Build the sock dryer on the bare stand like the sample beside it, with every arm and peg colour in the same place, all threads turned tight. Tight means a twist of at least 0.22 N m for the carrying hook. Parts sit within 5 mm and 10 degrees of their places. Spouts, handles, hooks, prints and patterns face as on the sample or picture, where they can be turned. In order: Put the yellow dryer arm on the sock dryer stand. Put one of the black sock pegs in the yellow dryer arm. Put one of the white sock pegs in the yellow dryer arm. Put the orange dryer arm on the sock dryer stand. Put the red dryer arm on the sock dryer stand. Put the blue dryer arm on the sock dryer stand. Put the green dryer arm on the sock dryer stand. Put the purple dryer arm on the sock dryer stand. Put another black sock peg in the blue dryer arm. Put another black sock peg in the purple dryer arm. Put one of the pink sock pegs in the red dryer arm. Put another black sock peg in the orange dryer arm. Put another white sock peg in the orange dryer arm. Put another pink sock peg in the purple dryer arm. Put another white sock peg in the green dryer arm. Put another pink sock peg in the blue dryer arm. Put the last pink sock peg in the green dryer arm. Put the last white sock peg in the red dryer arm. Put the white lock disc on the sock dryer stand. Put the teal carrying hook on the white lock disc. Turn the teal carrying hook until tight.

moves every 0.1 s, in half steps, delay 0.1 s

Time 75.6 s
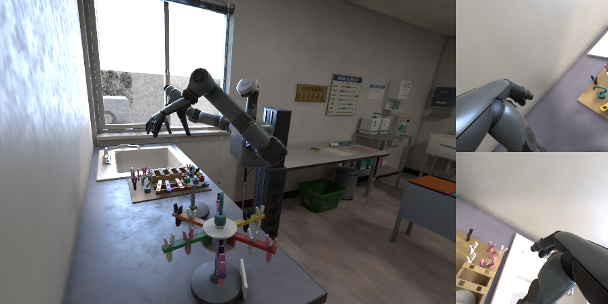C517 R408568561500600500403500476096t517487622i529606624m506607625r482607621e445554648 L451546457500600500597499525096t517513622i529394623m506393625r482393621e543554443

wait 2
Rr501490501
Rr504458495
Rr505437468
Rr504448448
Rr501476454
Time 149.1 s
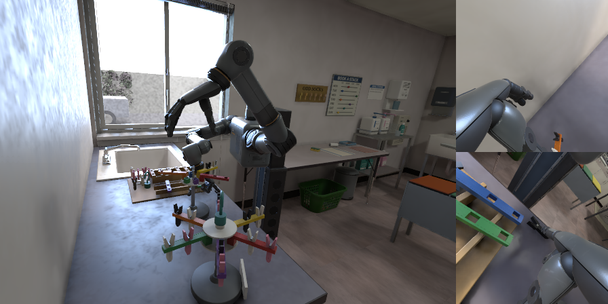C517 R475629496481596477590526536089t517487622i534646592m506540565r487538559e454577581 L479532399501600500597499525096t517513622i529394623m506393625r482393621e551545446

Ri500499501
Ri500498503
R500498500i499497504
R500488500
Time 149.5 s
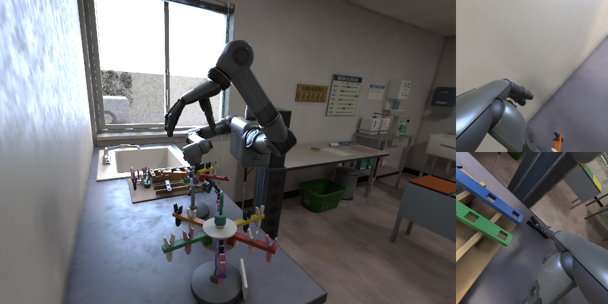C517 R475629496481595477589527536089t517487622i534646593m506540565r487538559e454576581 L479531400501600500597499525096t517513622i529394623m506393625r482393621e551544446

R500476500502500499500e498482496
R498466514i500499501
R497462533502500499500
R493462557510494493500
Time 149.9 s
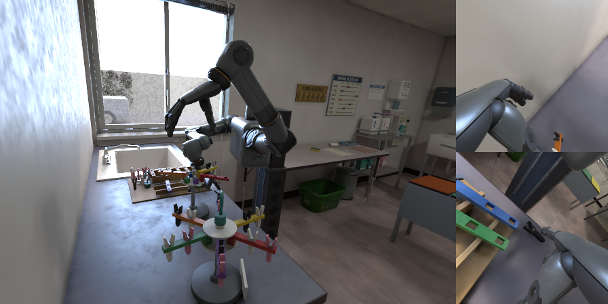C517 R475623498481596478590526536088t517487622i533643596m506540565r487538559e453574581 L479532399501600500597499525096t517513622i529394623m506393625r482393621e551545446

R489464575519486488500e474466533
R487464585523482484500e472438537
R487464585525482483500e475426535
R489466580524484481500e482448531
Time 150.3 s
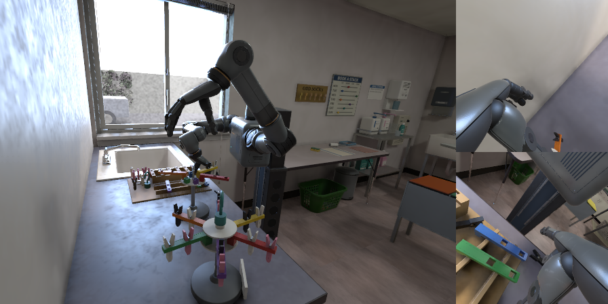C517 R473615515492599489587513547088t517487622i533643596m506540565r487538559e447567590 L479531400501600500597499525096t517513622i529394623m506393625r482393621e551545445

R491468574522486482500e488480529
R492474563518488486500e491490527
R493480548514490488500e494486519
R496488527e496484506
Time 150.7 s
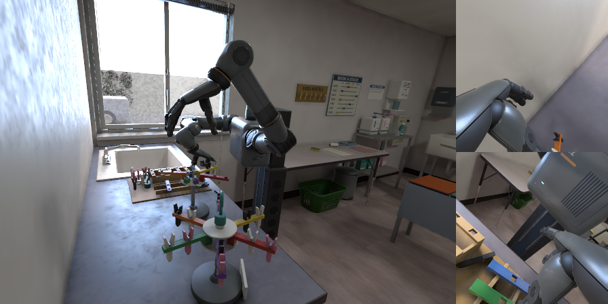C517 R472609530503600503582496556088t517487622i533643596m506540565r487538559e444559597 L479531400501600500597499525096t517513622i529394623m506393625r482393621e551545446

R499496507504498498500
hold
hold
hold
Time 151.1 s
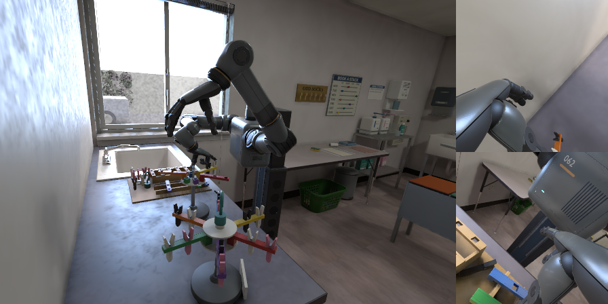C517 R472608532505600505581493558088t517487622i533643596m506540565r487538559e444557598 L479532399501600500597499525096t517513622i529394623m506393625r482393621e551544446

Ri499496505m500499503
Ri498487513m500499519r500500501
Ri497473522m500523550r500501503
Ri497472520m500555555r500501504
Rm500565537r500501504
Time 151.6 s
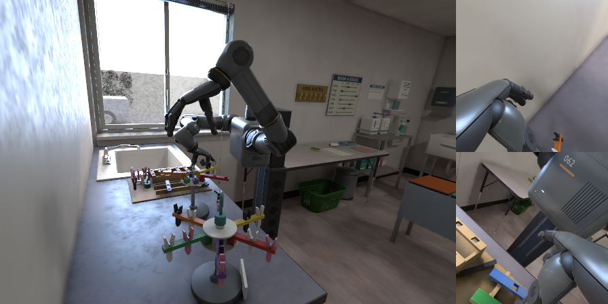C517 R472608532505600505581493558081t517487622i532630609m506540588r487538560e444557598 L479532400501600500597499525096t517513622i529394623m506393625r482393621e551544446

Ri499487506m500547511r500502504
Ri499493503m500522500r500502504
hold
hold
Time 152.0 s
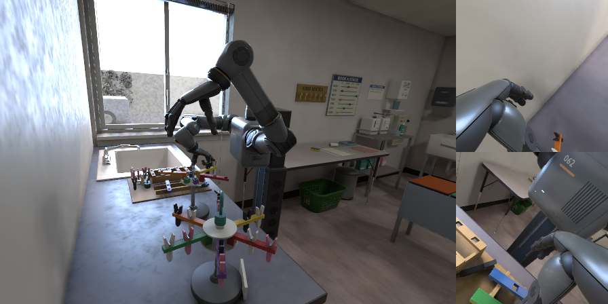C517 R472608532505600505581493558096t517487622i529608623m506604625r487540566e444557598 L479532400501600500597499525096t517513622i529394623m506393625r482393621e551544446

R501512502t500512502i499489502m500494500
R501526502t500517502i498484502m500488500
R500534500t500516501i499486501
R500532500t500511500i499490500m500489500
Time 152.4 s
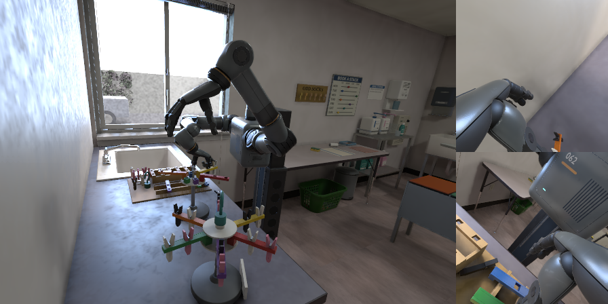C517 R472611532505600506581493558085t517497624i528597625m506601625r487540567e444559598 L479532400501600500597499525096t517513622i529394623m506393625r482393621e551544446

R500520500t500510500i499490500m500488500
Rt500513500i499490500m500488500
Rt500514500i499490500m500488500
Ri499489500m500488500
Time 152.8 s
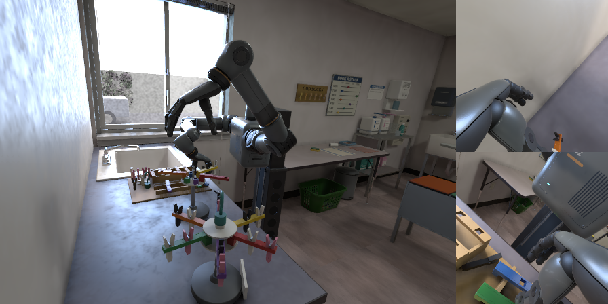C517 R472615532505600506581492558056t517512624i527583625m506586625r487540567e444561598 L479532400501600500597499525096t517513622i529394623m506393625r482393621e551544446

Rt500509500i499488500m500488500
Rt500501500i499493500
Rt500503500i500495500m500494500
R501508502498498501500t500501499i500497499m500498499
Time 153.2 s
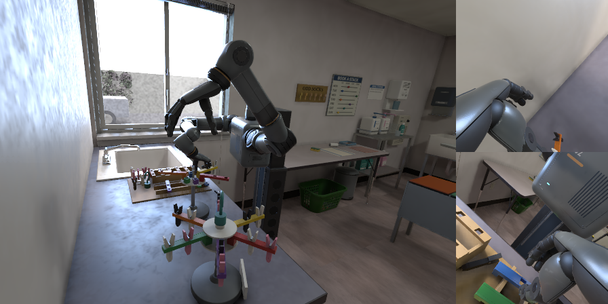C517 R472615532505600505581493558031t517523624i526570625m506572625r487540567e444561598 L479532400501600500597499525096t517513622i529394623m506393625r482393621e551544446

R499518503t501509498i500494498m500496498r500500498
R499524503t500500499i500499500m500499500r500500499
R500528500499500498500t500505499i500498499m500497499r500500499
R500526500t500509498i500496499m500495499r500500497
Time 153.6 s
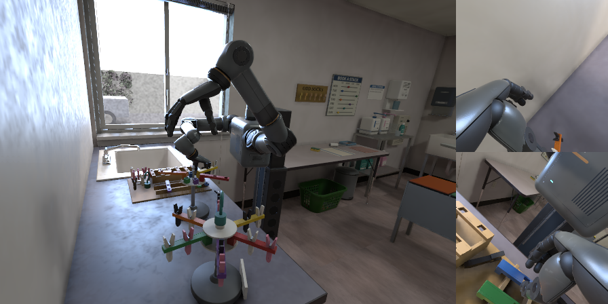C517 R472619532505600505581493558022t517528623i525565624m506568624r487540566e444563598 L479532400501600500597499525096t517513622i529394623m506393625r482393621e551544446

R501520502t501512497i500494498m500494498
R500510500t500496501i500504501m500502501r500500502
R500504500t499491503r500500503
Rt499490503i501506502m500505502
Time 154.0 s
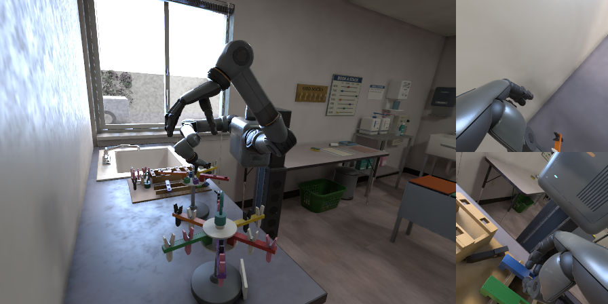C517 R472623532506600505581493558014t517533621i525564623m506564623r487540564e444565598 L479531400501600500597499525096t517513622i529394623m506393625r482393621e551544446

Rt500496501i500502501m500502501
Rt500503500i500499500m500499500
Rt500508500i499493500m500495500
Rt500507500m500495500
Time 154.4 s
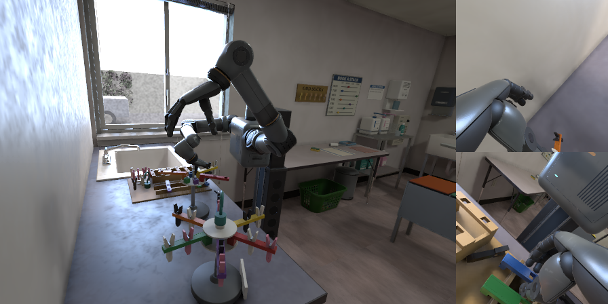C517 R472623532506600505581493558027t517525624i525569625m506568625r487541567e444566598 L479532400501600500597499525096t517513622i529394623m506393625r482393621e551544446

Rt500506500i499494500m500495500
Rt500506500i499493500m500495500
Rt500501500i500498500m500497500
Rt501509497i500494498m500497498r500500499
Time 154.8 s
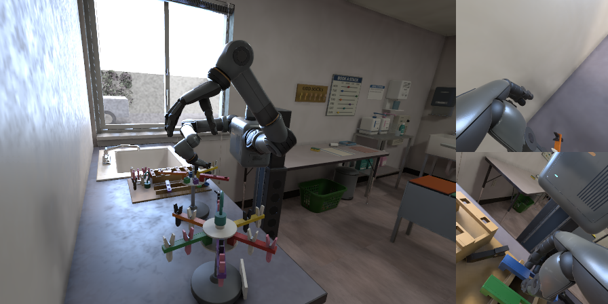C517 R472623532506600504581493558015t516531624i525562626m506563625r487541567e444566598 L479532400501600500597499525096t517513622i529394623m506393625r482393621e551544446

Rt502519493i499490496m500493496r500500497
Rt504528488i499486494m500489494
Rt504527489r500500497
Ri499485495m500488495r500500497e502522504
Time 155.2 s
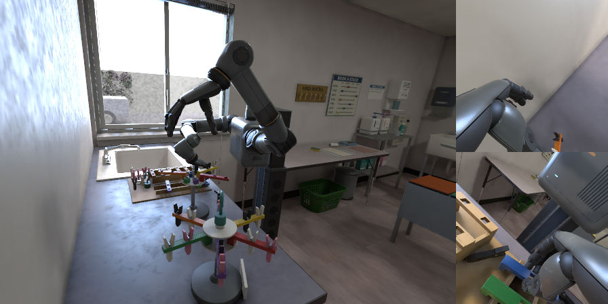C517 R472623532506600504581493558012t516533624i525561625m506562624r487541564e444566598 L479532400501600500597499525096t517513622i529394623m506393625r482393621e551544446

Re504542507
Rr500500497
R500498500
R500482500i499485494r500500497
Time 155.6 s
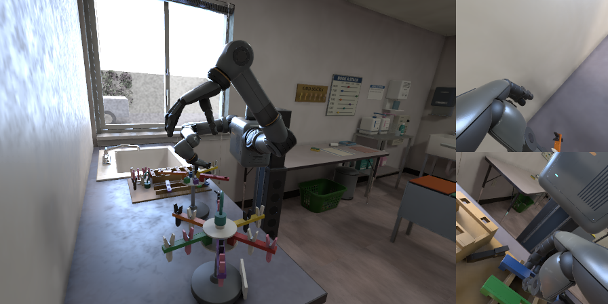C517 R472623532506600504581493558012t516533623i525562625m506562624r487541561e444571599 L479532400501600500597499525096t517513622i529394623m506393625r482393621e551545445

R501460502
R500450500498510501500
R501450497500528500500r500501498
R499456494500542500500
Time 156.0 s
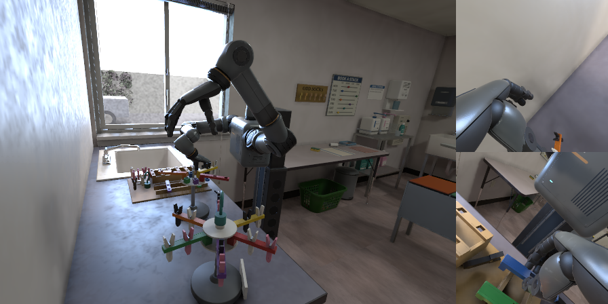C517 R472616532505600504583494556012t516533623i525561625m506562624r487541558e444568599 L479532399501600500597499525096t517513622i529394623m506393625r482393621e551545446

R496462488500552500500
R495468482500558500500r500502499
R494474476500560500500
R494478471500560500500e494486528
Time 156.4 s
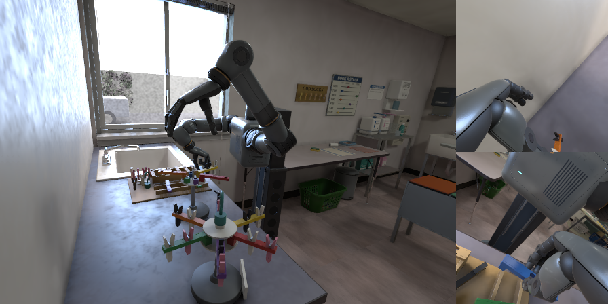C517 R471607529506600502598494521012t516533623i525561625m506562624r487542556e442566606 L479532400501600500597499525096t517513622i529394623m506393625r482393621e551545446

R493480470500560500500e495482525
R493478468500560500500e496484527
R493478470499560498500e496484531
R493480470498560501500e498478530
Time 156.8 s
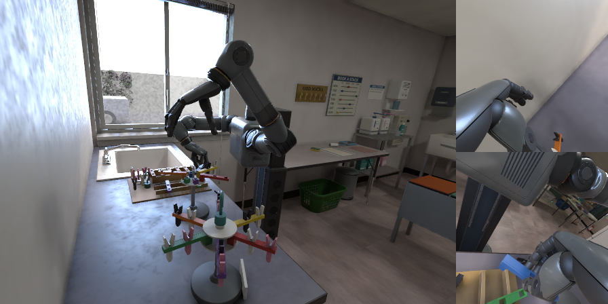C517 R470602522505600500597495475012t516533623i525561625m506562624r486543556e440562612 L479532400501600500597499525096t517513622i529394623m506393625r482393621e551544446

R493480470498560501500e498472526
R493480470498558501500
R493480470500560500500
R495478469500560500500
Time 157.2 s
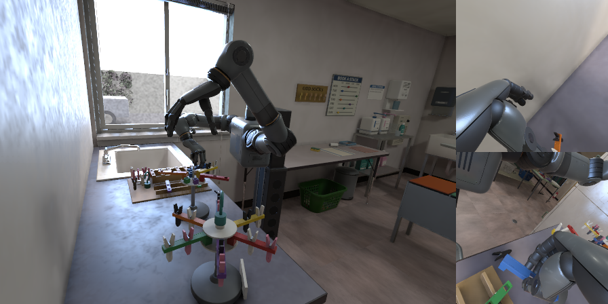C517 R468598515504600497576495435012t516533623i525561625m506562624r486543556e440556618 L479532400501600500597499525096t517513622i529394623m506393625r482393621e551544446

R495478469499558503500
R495480469499560503500
R493480470498560501500
R495478469498560501500
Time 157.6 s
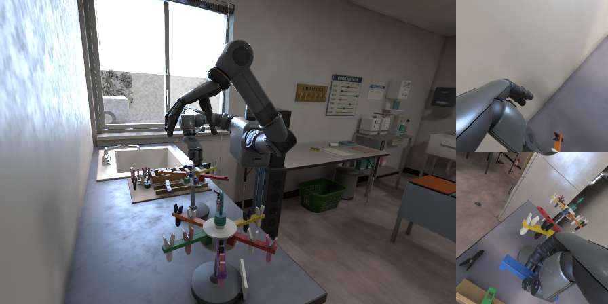C517 R467593508502600496538496408012t516533623i525561625m506562624r486543556e441547619 L479531400501600500597499525096t517513622i529394623m506393625r482393621e551544446

R494478467501560502500
R494478467501560502500
R494478467498562501500
R494478467498562501500e518462455
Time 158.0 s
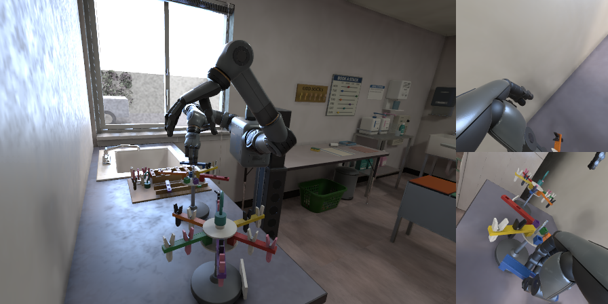C517 R465588501499600496494496400012t516533623i525561625m506562624r486543556e443538614 L479531400501600500597499525096t517513622i529394623m506393625r482393621e551544446

R495480469499560503500
R495480469499560503500
R494480467500560500500
R494478467500560500500
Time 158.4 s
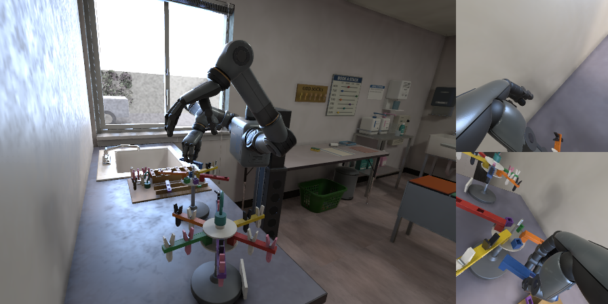C517 R464584494496600497450495413012t516533623i525561625m506562624r486543556e448530603 L479532400501600500597499525096t517513622i529394623m506393625r482393621e551545446

R495480469499558503500
R495484473499550503500e541478439
R497486477501542502500
R498496483501534502500
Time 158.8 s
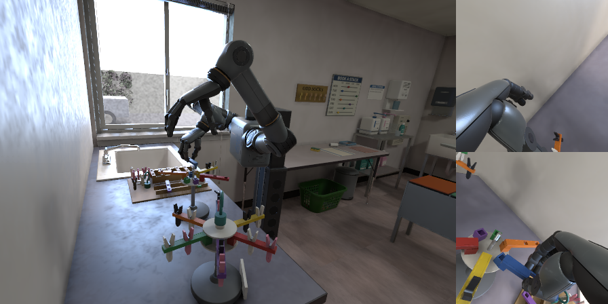C517 R462579487494600499418494442012t516533623i525561625m506562624r486543556e456525589 L479532399501600500597499525096t517513622i529394623m506393625r482393621e551545446

R497510490498526501500e525492469
R498512496500516500500e519488484
hold
hold
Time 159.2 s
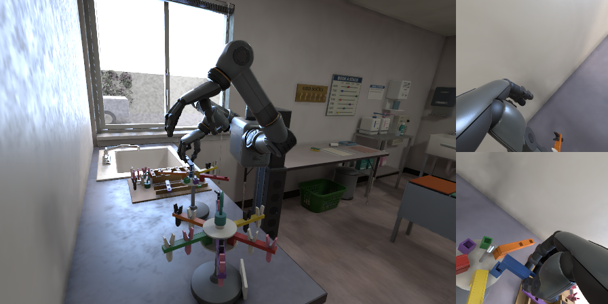C517 R462580484493600500408494460012t516533623i525561625m506562624r486543556e462523582 L479532399501600500597499525096t517513622i529394623m506393625r482393621e551545446

hold
R498500501
R497506499499502498500
R497510499
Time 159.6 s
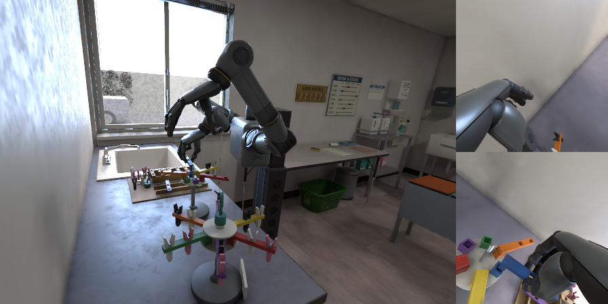C517 R461580484493600501408494461012t516533623i525561625m506562624r486543556e462523581 L479532400501600500597499525096t517513622i529394623m506393625r482393621e551545446

R498510501499502498500
R501508502
R501510502497500499500
R500514500
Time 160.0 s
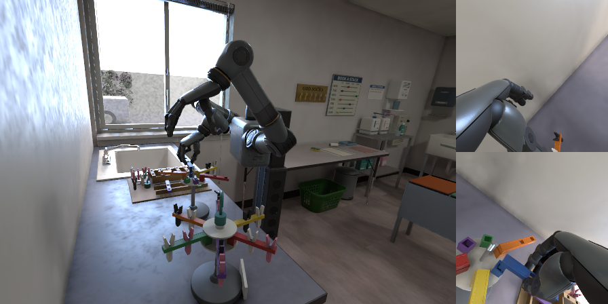C517 R461582484495600500408495462012t516533623i525561625m506562624r486543556e461524581 L479532400501600500597499525096t517513622i529394623m506393625r482393621e551545446

R498516501
R500518500497500499500
R500516500
R499510503
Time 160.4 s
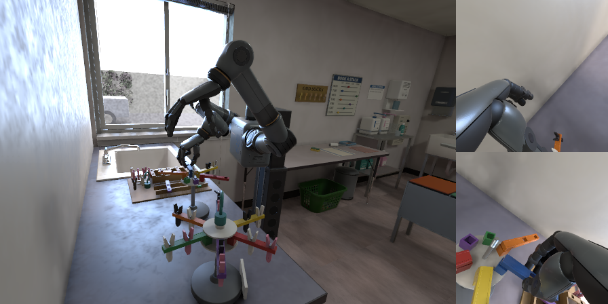C517 R461586484495600498408495462012t516533623i525561625m506562624r486543556e460526581 L479532399501600500597499525096t517513622i529394623m506393625r482393621e551545446

R501504502
hold
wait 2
R500500500t502513496i499492498m500494498
Rt499500500i500499500m500499500
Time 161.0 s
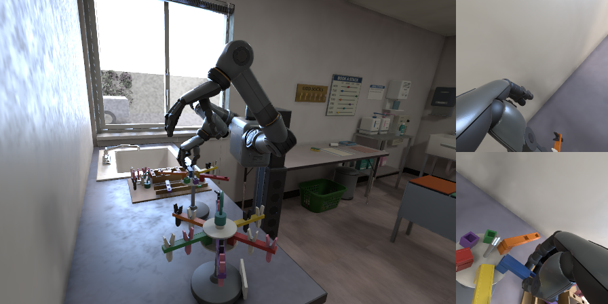C517 R461587484495600498408495462012t516533623i525561625m506562624r486543556e460527581 L479532400501600500597499525096t517513622i529394623m506393625r482393621e551545446

Rt500499500i500501500m500501500
Rt500499500i500502500m500502500
R500498500t500499500i500502500m500502500
R500496500t500498500i500503500m500503500
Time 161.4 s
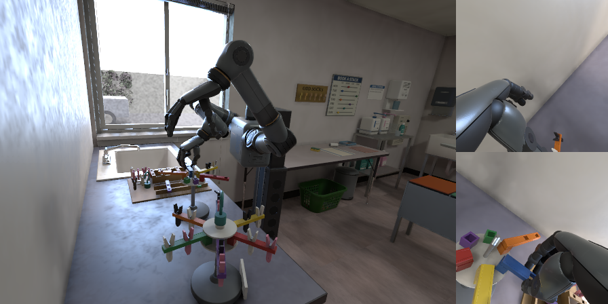C517 R461587484495600498408495462016t516530624i525563625m506564625r486543556e460527581 L479532400501600500597499525096t517513622i529394623m506393625r482393621e551545446

R500490500t501495500i500504500m500505500r500498504
R498488501498500501500m500503500r500499505
R498492501t501497500m500501500r500499505
Rr500499506
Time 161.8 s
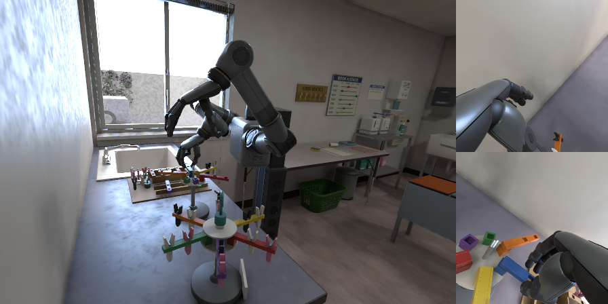C517 R461586484495600497408494462024t517527624i525567625m506568625r487542559e460526582 L479532400501600500597499525096t517513622i529394623m506393625r482393621e551545446

hold
Rr500499504
R501498502
R501492502r500500502e503488501 L500492500e500494500
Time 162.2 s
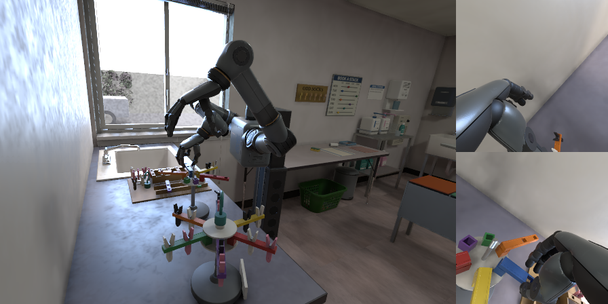C517 R461585484495600497408494462025t517526624i525568625m506568625r487541565e460526582 L479532400501600500597499525096t517513622i529394623m506393625r482393621e551545446

R500482500r500500501e504478498 L500482500e500482500
R500472500e502470499 L501470502e500470500
R501462502e500464500 L501460502e501458502
R501450502e501458502 L500448500e503444505
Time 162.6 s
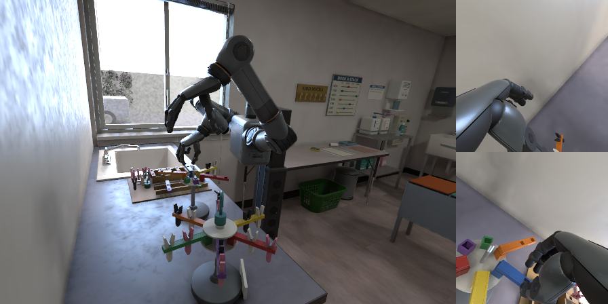C517 R461581484495600497408494462025t517526624i525568625m506568625r487541567e460522582 L479528399501600500597499525096t517513622i529394623m506393625r482393621e551541446

R501450502e500458500 L500448500e503444505
R501458502e500460500 L501456502e501456502
R500464500e499462498 L498466501e499466498
R499460498e500460500 L497462499e500462500
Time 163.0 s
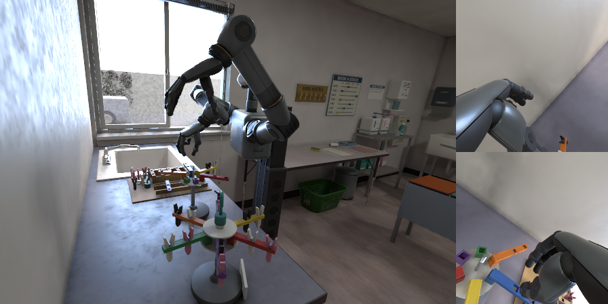C517 R461571484495600497408494462025t517526624i525568625m506568625r487541567e460513582 L479517400501600500597499525096t517513622i529394623m506393625r482393621e551529446

R500462500e500460500 L499460498e500462500
R501462502e500460500 L501460502e500462500
R501460502e500462500 L501460502e500460500
R500460500e500462500 L501458502e500460500
